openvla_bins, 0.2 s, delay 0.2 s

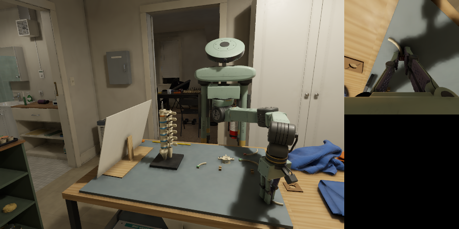R 342 288 702, 1 93 35, -97 9 -21, 13. Base. Camera 1355, -4 -97 -24

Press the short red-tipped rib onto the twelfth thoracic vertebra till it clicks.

126 113 130 126 141 133 1 128 128 128
